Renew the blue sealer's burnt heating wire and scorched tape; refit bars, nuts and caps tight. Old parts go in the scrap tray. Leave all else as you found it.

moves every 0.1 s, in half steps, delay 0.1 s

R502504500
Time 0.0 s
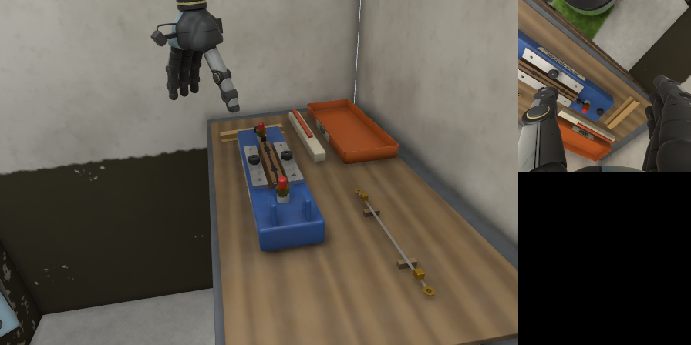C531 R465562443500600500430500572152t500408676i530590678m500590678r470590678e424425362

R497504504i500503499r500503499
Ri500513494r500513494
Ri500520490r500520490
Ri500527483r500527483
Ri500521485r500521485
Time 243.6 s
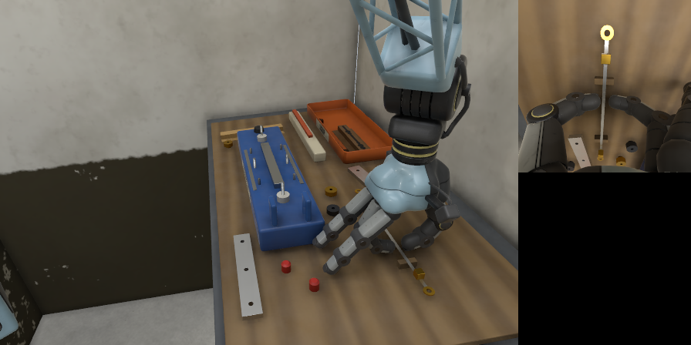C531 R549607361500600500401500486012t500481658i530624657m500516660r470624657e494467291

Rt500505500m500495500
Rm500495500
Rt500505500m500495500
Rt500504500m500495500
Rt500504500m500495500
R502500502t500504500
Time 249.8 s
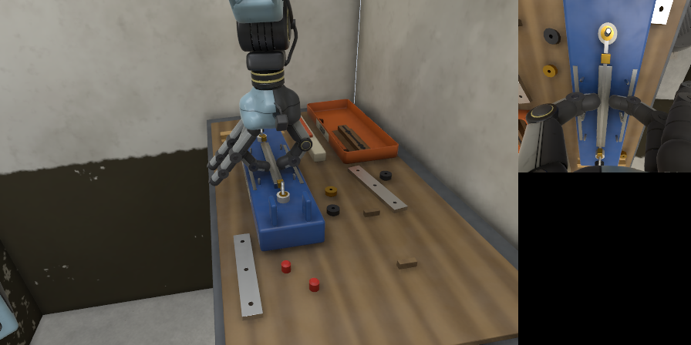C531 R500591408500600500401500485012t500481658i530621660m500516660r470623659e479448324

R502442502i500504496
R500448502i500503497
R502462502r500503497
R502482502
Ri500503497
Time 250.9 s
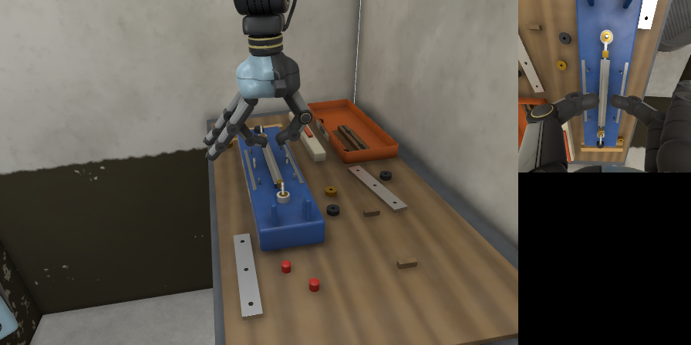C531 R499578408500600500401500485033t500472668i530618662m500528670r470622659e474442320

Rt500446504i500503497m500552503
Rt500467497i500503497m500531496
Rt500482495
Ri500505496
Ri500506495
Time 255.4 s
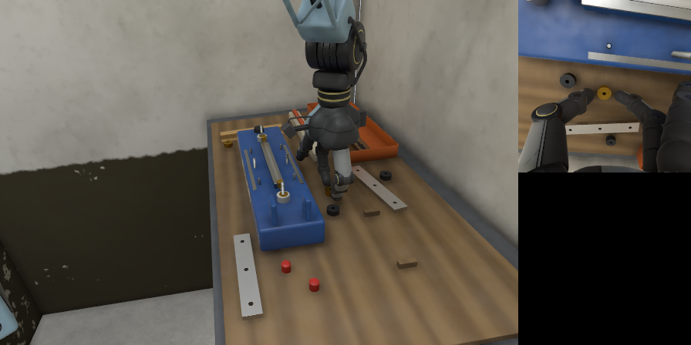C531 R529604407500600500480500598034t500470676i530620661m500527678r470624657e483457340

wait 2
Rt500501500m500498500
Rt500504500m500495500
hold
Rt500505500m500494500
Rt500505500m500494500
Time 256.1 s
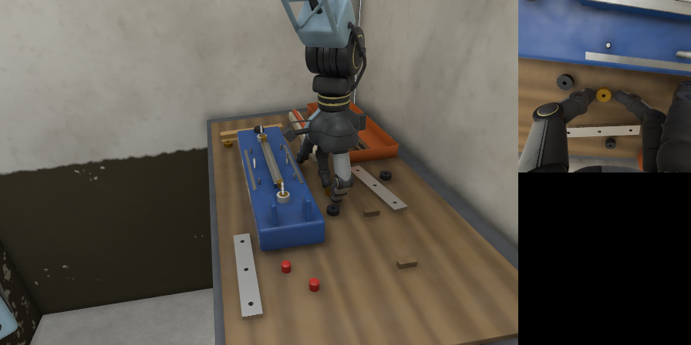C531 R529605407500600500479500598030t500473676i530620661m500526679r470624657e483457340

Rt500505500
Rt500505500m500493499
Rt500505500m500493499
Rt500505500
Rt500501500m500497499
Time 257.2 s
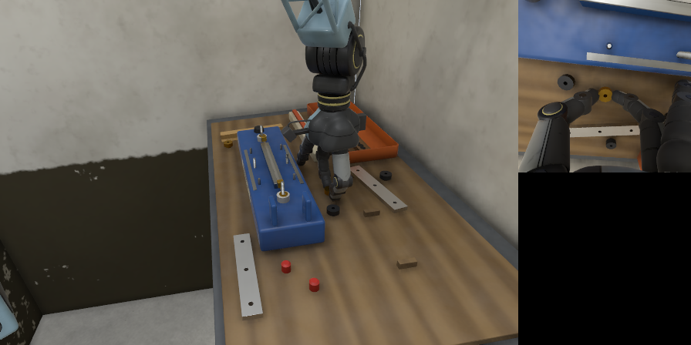C531 R529602407500600500479500598019t500479675i530613666m500521678r470616664e482454339

R500404502500498500500i500492505r500492505
R496394497500490500500i500492505r500492505
R489406492500474502500i500493504r500492505e458446448
R479446480498450502500i500495503r500492505e473462443
R470484473498430502500
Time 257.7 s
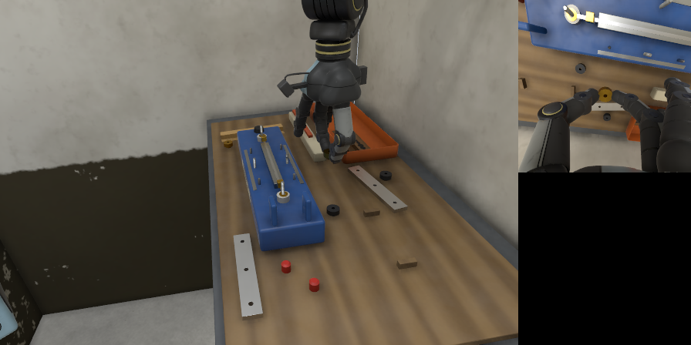C531 R527578406501600501466500594019t500479675i530602673m500521678r470604672e473443330

R464502472500420500500i500497501r500497501
R464504470500418500500
R462504469500418502500i500498501r500499500
R464504470500420502500i500496501r500497501
R464504470500420500500r500496502
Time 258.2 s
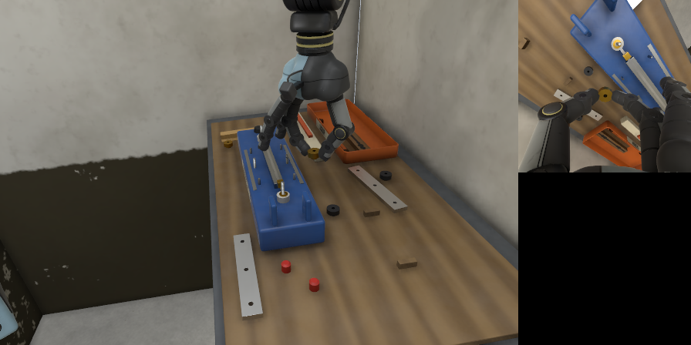C531 R517577397500600500412500547019t500479675i530598675m500521678r470599675e472440317

R462504469500420500500
R462504469498418502500e494494440
R464504470498420502500e496496439
R466504472500422500500e494496440
R467506476500430500500
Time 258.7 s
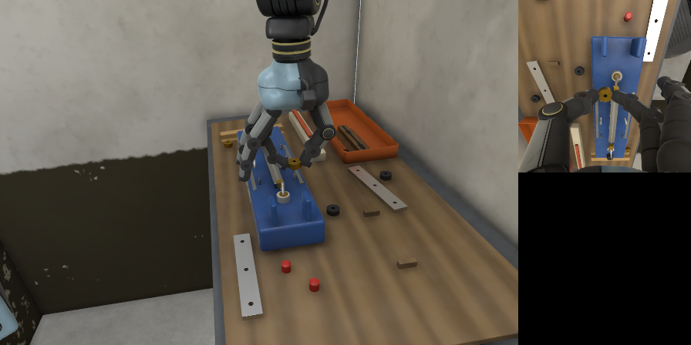C531 R508577389500600500403500474019t500479675i530595676m500521678r470595676e472441303

R476514484500452502500
R489520492500474502500
R496516497500490502500
hold
R502504502
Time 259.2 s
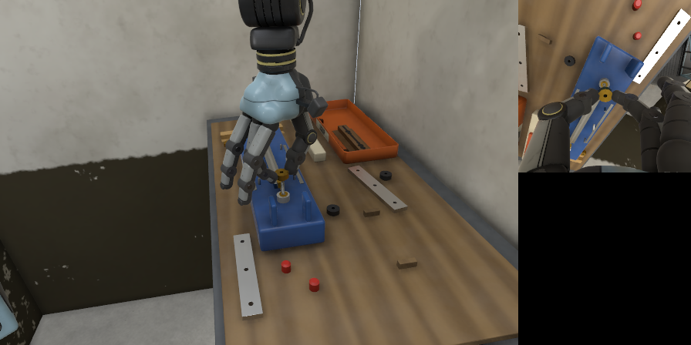C531 R503580385500600500416500445019t500479675i530595676m500521678r470595676e474442299

R502504502500500500500
R502504502
R503506505
R505508507
hold
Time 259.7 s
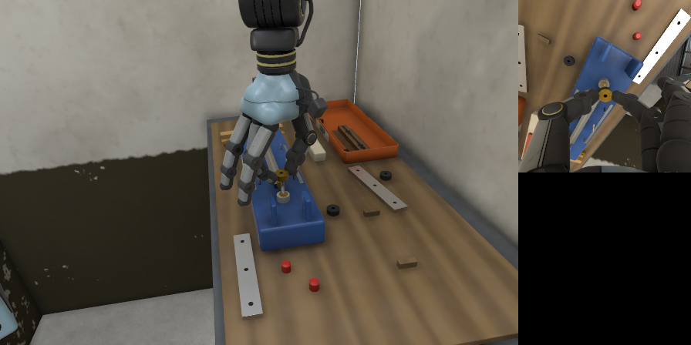C531 R503580386500600500416500445019t500479675i530595676m500521678r470595676e475443300

hold
hold
hold
hold
R502506502
R502510502
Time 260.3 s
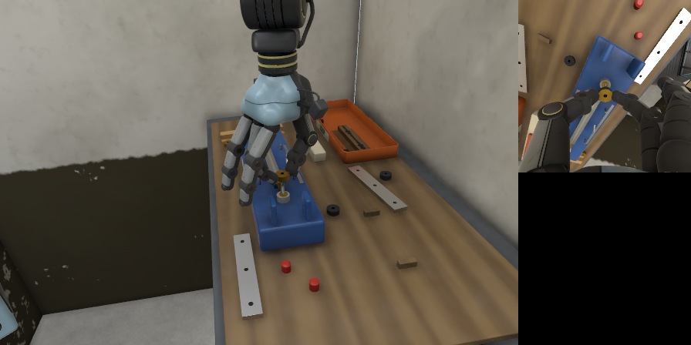C531 R503581386500600500416500445019t500479675i530595676m500521678r470595676e475443300

R502512502
R500512502
hold
hold
hold
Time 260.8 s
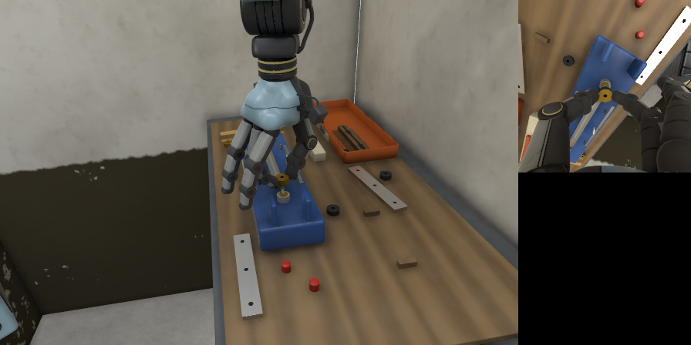C531 R503582386500600500416500445019t500479675i530595676m500521678r470595676e476444300

R502512500
R502522500
R502526502
R502522502500506500500
R502514502500538500500
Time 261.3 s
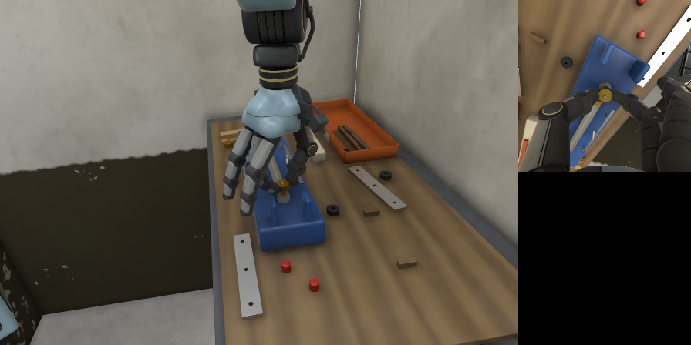C531 R503587386500600500415500447019t500479675i530595676m500521678r470595676e477445302

R502506500500574500500
R502504500500592500500
R502504500500594500500
R502504500500594500500e458466532
R500504500498594500500
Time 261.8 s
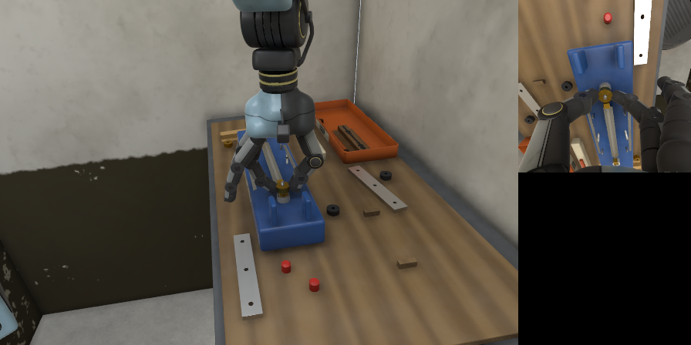C531 R503587386500600501402500521019t500479675i530595676m500521678r470595676e470438311

R500504500500594502500
R500504500500588502500
R500504500500556500500m500487496r500499500
hold
R500504502500502500500
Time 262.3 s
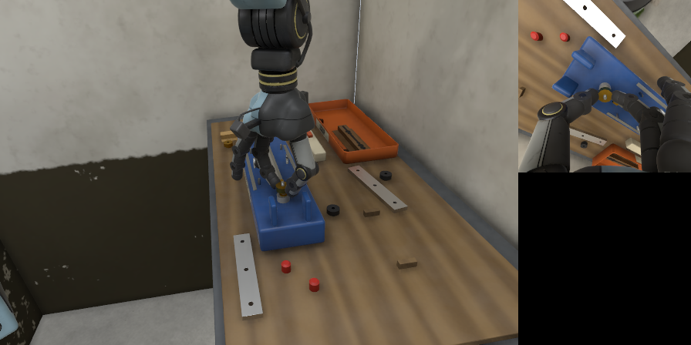C531 R503587385501600501432500573019t500479676i530595676m500521678r470594677e464434319

hold
Rt500507497m500490497
Rt500503499m500497499
Rt500499500m500501500
hold
Rt500499500m500501500
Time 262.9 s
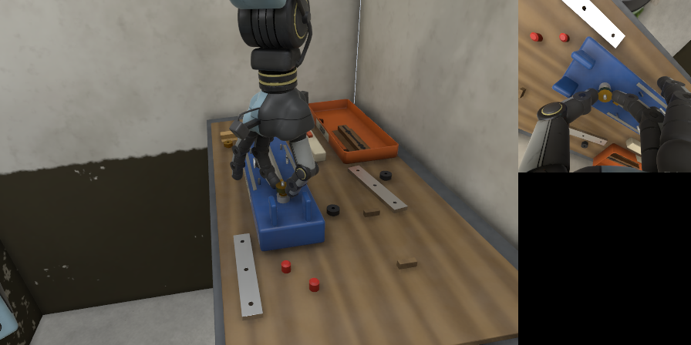C531 R503587385500600501431500573022t500477676i530595676m500522678r470594676e465434319

Rt500499500m500501500
Rt500497500i500502499m500503500r500502499
Rm500503500
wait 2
R502500500
R502486500i500513494r500514493
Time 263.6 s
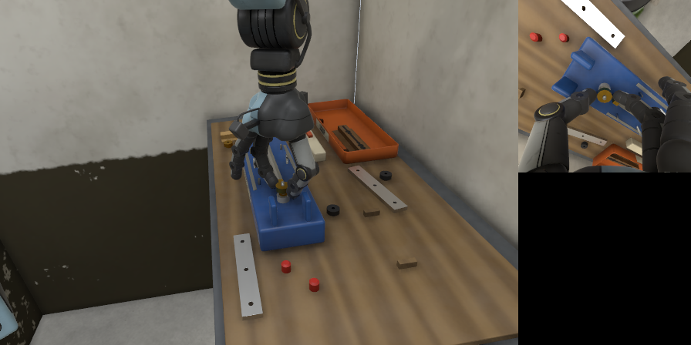C531 R503587385500600501431500573028t500474676i530596675m500525678r470596676e464434319

R502474502t500499500i500516491r500517491
R502480502i500519488r500516490
Ri500515489r500515489
R502504502i500511492r500512490
R502504502i500507494r500509493
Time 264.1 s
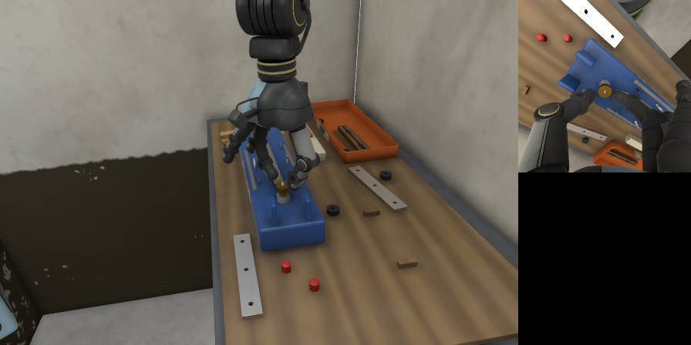C531 R503583385500600501431500573029t500473676i530620660m500525678r470620661e462432317

Rt500502500i500504496m500499500r500505496
R499504504t500505500m500495500
R497504506i500502499
Rt500505500m500495500
R501504504t500505500m500495500
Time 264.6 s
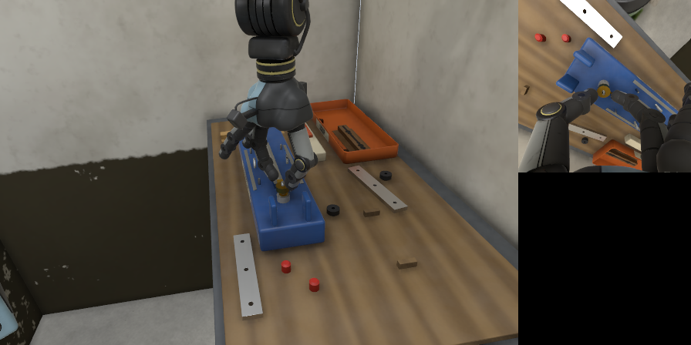C531 R503583386500600501431500573020t500478676i530626656m500521678r470625657e462432318

Rt500502499m500497499
R502506502t500506498i500497503m500491497r500497502
R500512502t500500501i500499500m500500501r500500499
R500518502500508500500t500504499i500498501m500494498r500498501
R502516502500542500500t500499501i500502498m500502502r500502498
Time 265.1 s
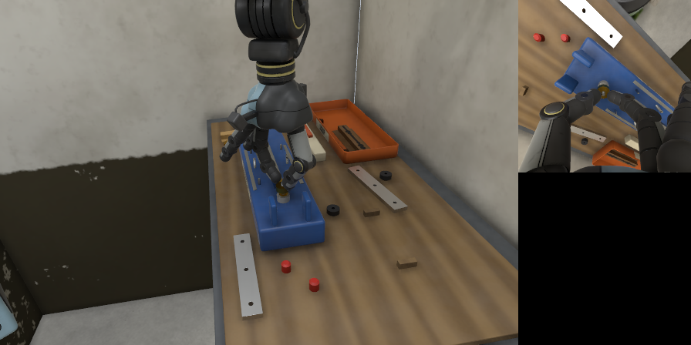C531 R503584386500600501433500574009t500482675i530623658m500515677r470623658e463433319

R501510504500578502500r500502499
R503510505500598502500m500502501
R504512503500602502500e468484531
R502510502500602500500e469484527
R502510502500602500500t500498502
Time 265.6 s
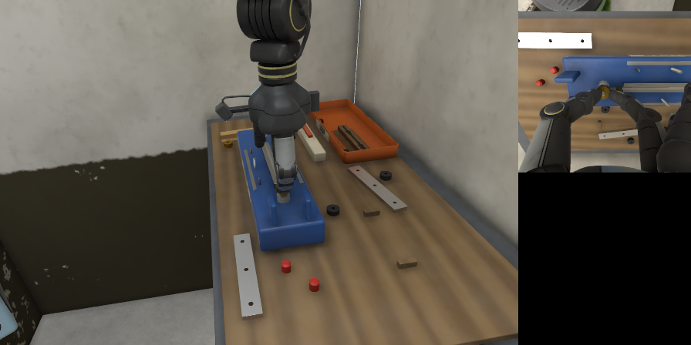C531 R503584386500600500509500600011t500482675i530625656m500517678r470625657e457430328

R502510502500602500500
R502510502500602500500
R502510502500602500500
R502512502502602500500
R502512502502602500500t500497502
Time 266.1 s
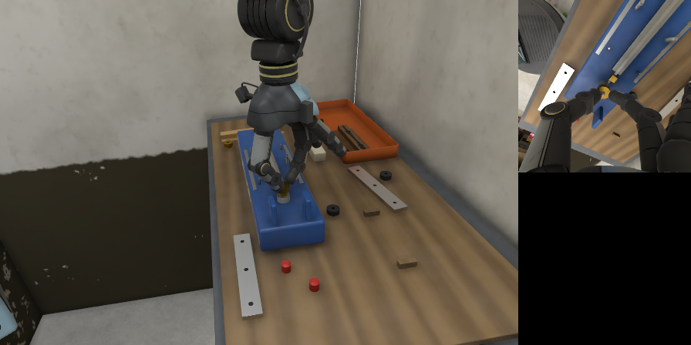C531 R504584386500600500586500552012t500482676i530625656m500517678r470625657e451428337

R502510500500602500500
R502510500500602498500
R502512500500602498500e470492521
R502512500500602500500t500497501e474494520
R502512502500602500500e472494524
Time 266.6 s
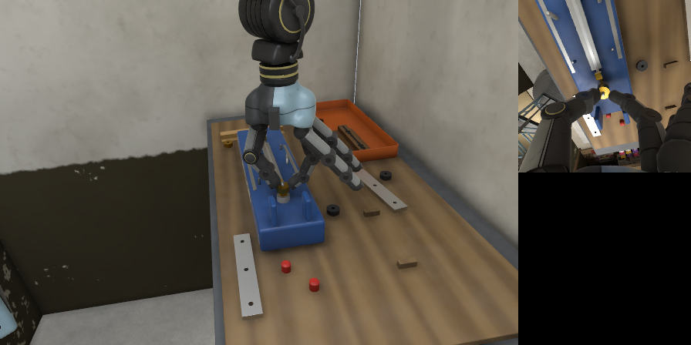C531 R504584385499600500593501462012t500482676i530625656m500517678r470625657e445428345

R502512502498602498500e469494527
R500510500498602498500
R500510500500602500500
R502510500500602500500
R502510502498602500500
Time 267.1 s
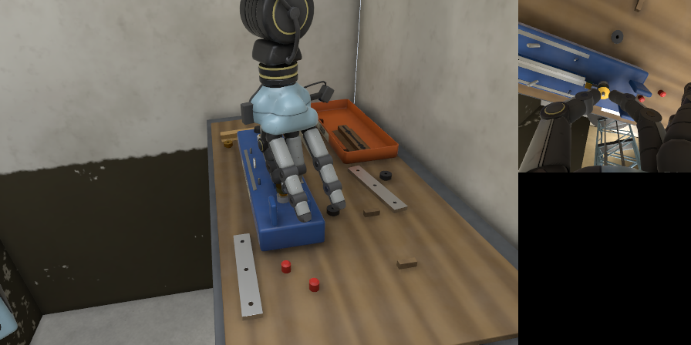C531 R503584385499600501525501403012t500481676i530625656m500517678r470625657e440428353

R500510502498602500500
R500510502498602500500
R502510502498602500500m500499500
R502510502498602500500
R502510502498602500500e471502528
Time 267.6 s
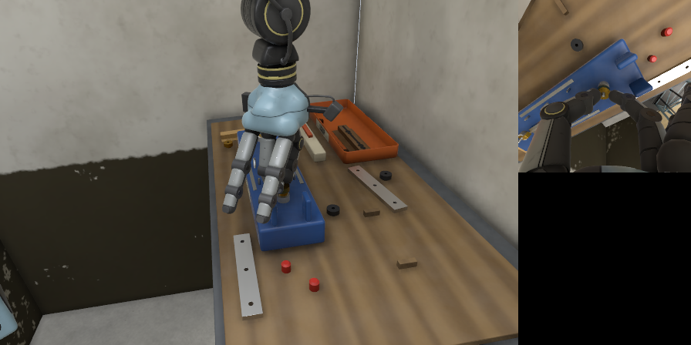C531 R503585385500600501437500423012t500482676i530625656m500517678r470625657e433429363

R502504502498576500500
R502494500498536500500
R502492500500510500500
hold
Rt500501499
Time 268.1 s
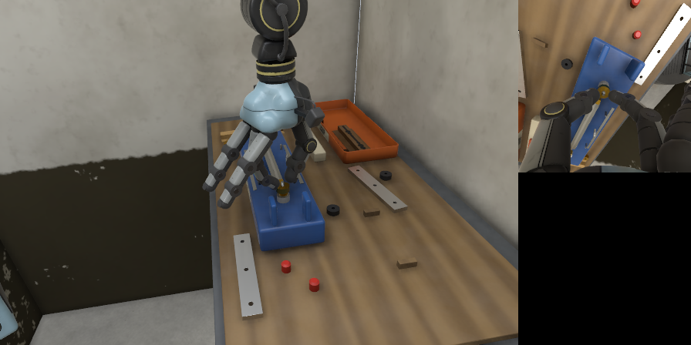C531 R503583385500600501414500449014t500479677i530625656m500516678r470625657e430429365

Rt500502499
hold
R502504502498474500500
R502504502498434500500
R502502502500408500500
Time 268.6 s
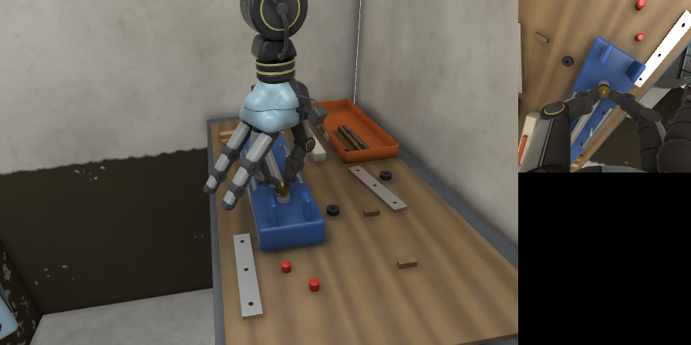C531 R503583385500600500427500431012t500481676i530625656m500516678r470625657e431429364

R502502500500400500500
R504504501500400500500
R504504503500400502500
R504502501500400502500
R502502500500400500500
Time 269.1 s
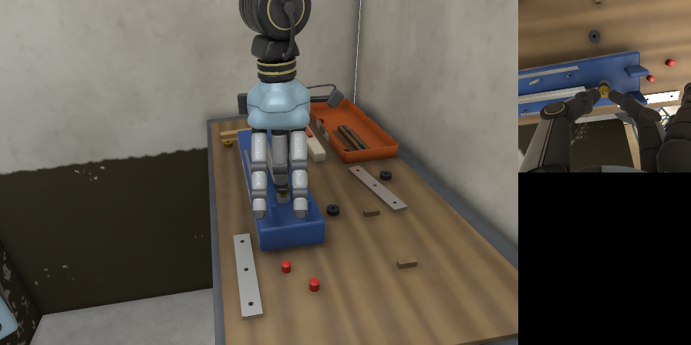C531 R503583385500600500512500401012t500481676i530625656m500516678r470625657e437427355

R502504502500400500500
R504504503500400500500e515490456
R503504505500402500500
R504504503500402500500
R501504504500400500500
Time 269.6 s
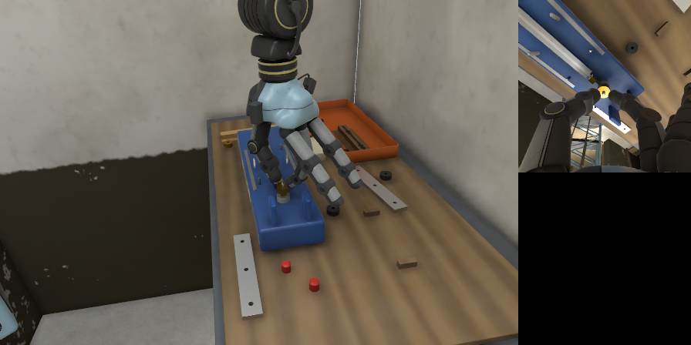C531 R503583385500600500586500450012t500481676i530625656m500516678r470625657e443427347

R501504504500400500500
R502502502500400500500
R502502502500400502500
R501504504500400502500
R499504504500402500500
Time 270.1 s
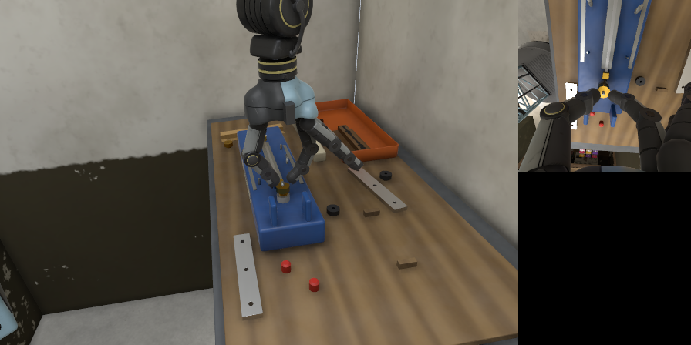C531 R504583386500600500592500539012t500481676i530625656m500516678r470625657e448427339

R499504504500402500500e513496458
R500504502500400500500
R502504502500400500500
R498502502500400500500
R498502502500400500500
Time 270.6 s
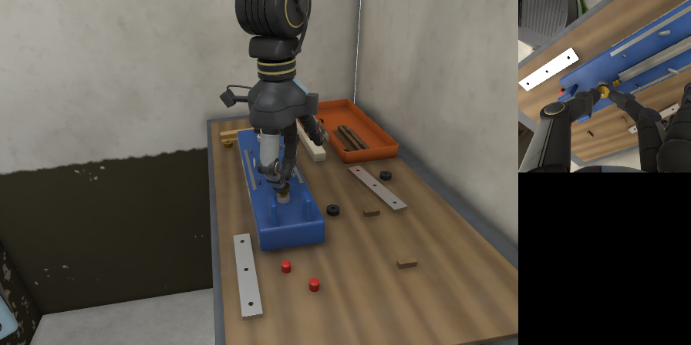C531 R503583386501600500524500597012t500481676i530625656m500516678r470625657e454428330

R500504502500402500500
R502506502500402500500
R500504502500400500500
R500504500500400500500e518508450
R500504500500400500500
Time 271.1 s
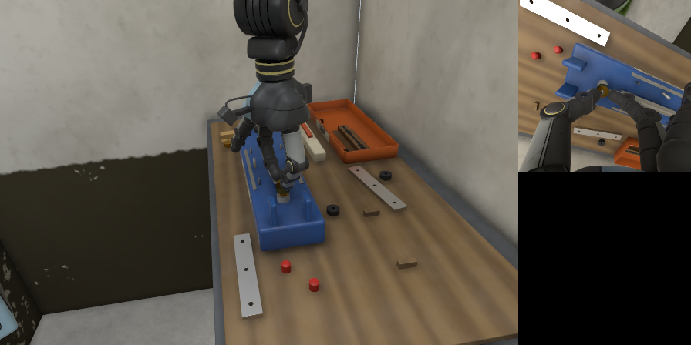C531 R502583386500600500436500577012t500481676i530625656m500516678r470625657e460431320

R500504500500400500500
R500502500498400500500
R500504500500402500500
R502504500500402500500
R502508500500420500500
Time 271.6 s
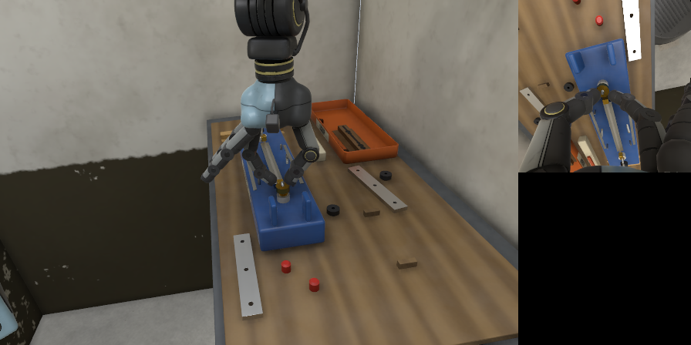C531 R502583386500600501400500496012t500481676i530625656m500516678r470625657e468437309

R500516502500458500500
R499520504500506500500
R501514504500556500500e479482519
R499512504500590502500
R500512502500602502500
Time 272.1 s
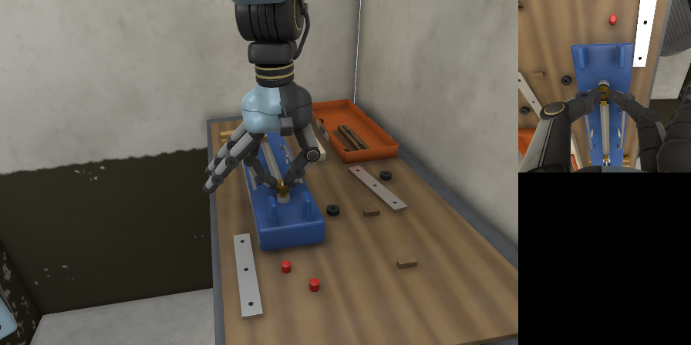C531 R503584386501600501401501512011t500482675i530625656m500516678r470625657e468436312

R500512502500604502500
R500512502500604502500t500499501
R500512502499604504500
R500512502500604502500
R500512502500604502500
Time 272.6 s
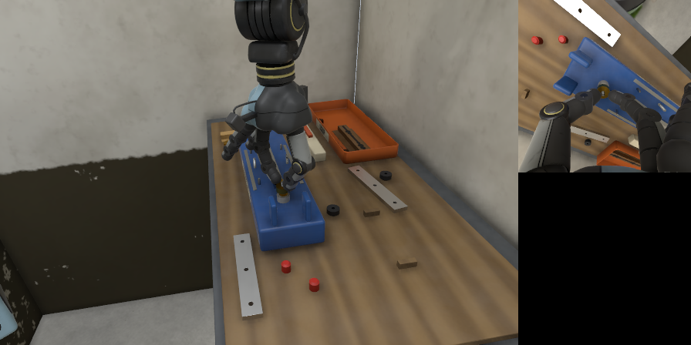C531 R503585386501600500450501587012t500481675i530625656m500516678r470625657e460431324

R499512504502602502500t500499502
R500512502502602502500e472486524
R500512502502604502500e472488524
R501512504500604500500e471488528
R501512504500602500500e469488529
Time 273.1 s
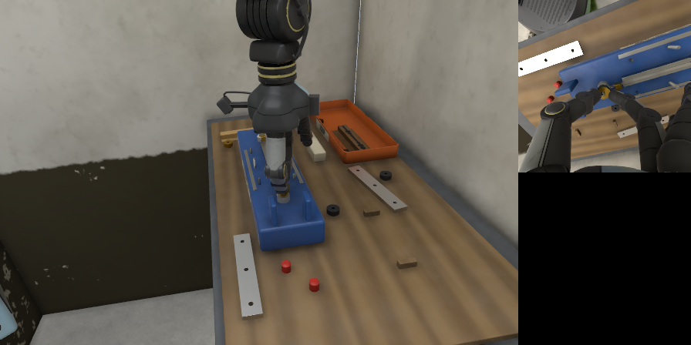C531 R503584386501600499540500592012t500482676i530625656m500517678r470625657e454429333

R502512502502602500500
R502512502502604500500
R502512502502604500500
R502512502500602500500
R502512502500602498500t500498501
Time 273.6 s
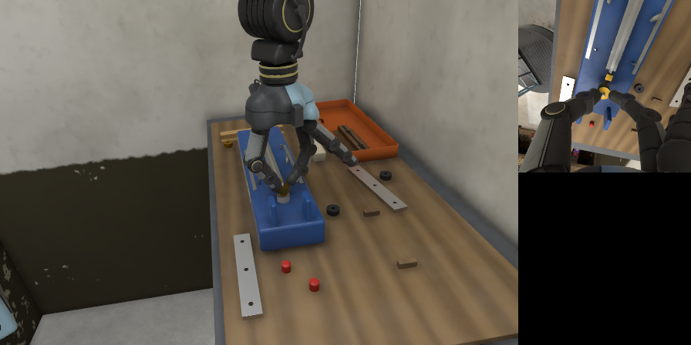C531 R503584386499600499597501523011t500482676i530625656m500517678r470625657e448428342

R502512502500604498500
R500512500500604498500
R502512500500604500500
R500512502500602498500t500497501m500499499
R500512500500602498500e472494520
